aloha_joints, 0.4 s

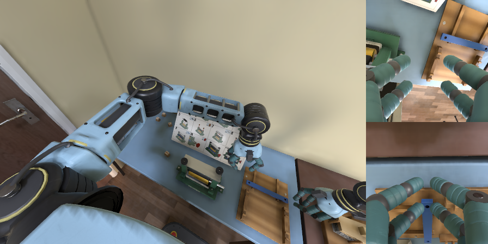R joints 63 68 -84 94 92 -65 -158, 456 -326 48, 0 24 -97, -100 0 0, 7, tips 19 -11 131, 19 11 131, -19 12 131, -19 -12 131. L joints 93 14 -96 94 -85 73 5, 431 -58 187, 0 -19 -98, 28 -94 18, 38, tips 19 27 131, 19 -27 131, -19 -27 131, -19 26 131. Torso joints 715. Base. Camera 125 37 637, 62 34 -71, 48 -88 0
[1.624, 0.250, -1.684, 1.632, -1.488, 1.281, 0.084, 0.34, 0.019, 0.027, 0.131, 0.019, -0.027, 0.131, -0.019, -0.027, 0.131, -0.019, 0.026, 0.131, 1.092, 1.195, -1.467, 1.633, 1.607, -1.135, -2.765, 0.06, 0.019, -0.011, 0.131, 0.019, 0.011, 0.131, -0.019, 0.012, 0.131, -0.019, -0.012, 0.131, 0.715, 0.000, 0.000, 0.000]

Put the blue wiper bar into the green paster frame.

[1.503, 0.149, -1.753, 1.454, -1.552, 1.147, 0.944, 0.34, 0.018, 0.027, 0.131, 0.019, -0.027, 0.131, -0.019, -0.026, 0.131, -0.019, 0.026, 0.131, 1.092, 1.195, -1.467, 1.633, 1.607, -1.135, -2.765, 0.00, 0.019, -0.005, 0.131, 0.019, 0.005, 0.131, -0.019, 0.005, 0.131, -0.019, -0.005, 0.131, 0.715, 0.000, 0.000, 0.000]
